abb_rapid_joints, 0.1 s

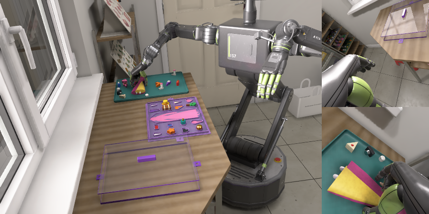R joints 101 101 -111 119 47 -72 78, 357 -532 29, 0 0 -100, 63 -77 0, 44, tips 15 6 124, 15 87 125, 6 43 74, -10 41 66, -21 39 60. L joints 102 67 -72 116 79 -89 47, 453 287 242, 0 0 -100, -100 0 0, 96, tips 15 12 123, 21 -106 124, 4 -106 125, -13 -107 122, -28 -104 102. Torso joints 302. Base. Camera 1428 668 762, -62 -61 -49, -65 75 -11
T_ROB_R: MoveAbsJ [101.3,101.5,-110.8,119.3,46.7,-71.8,77.6], vmax, fine, tool0;
T_ROB_R: g_MoveTo 44.1;
T_ROB_R: Set_thumb [15.4,5.9,124.2];
T_ROB_R: Set_index [15.0,86.8,125.5];
T_ROB_R: Set_middle [6.0,43.2,74.2];
T_ROB_R: Set_ring [-10.0,40.6,65.7];
T_ROB_R: Set_little [-21.5,38.9,59.9];
T_ROB_L: MoveAbsJ [101.7,67.5,-71.8,116.2,79.2,-89.5,47.2], vmax, fine, tool0;
T_ROB_L: g_MoveTo 96.0;
T_ROB_L: Set_thumb [15.1,12.0,123.1];
T_ROB_L: Set_index [21.1,-105.7,124.2];
T_ROB_L: Set_middle [4.0,-106.2,125.3];
T_ROB_L: Set_ring [-12.5,-106.9,121.5];
T_ROB_L: Set_little [-28.1,-104.4,102.2];
Set_torso [302.3];
Set_base [0.0,0.0,0.0];

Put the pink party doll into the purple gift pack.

T_ROB_R: MoveAbsJ [100.3,101.3,-112.0,119.1,45.4,-70.1,79.0], vmax, fine, tool0;
T_ROB_R: g_MoveTo 36.8;
T_ROB_R: Set_thumb [15.4,11.0,124.2];
T_ROB_R: Set_index [15.0,81.8,125.5];
T_ROB_R: Set_middle [6.0,44.2,74.2];
T_ROB_R: Set_ring [-10.0,40.7,65.6];
T_ROB_R: Set_little [-21.5,38.9,58.9];
Set_base [0.0,0.3,0.0];
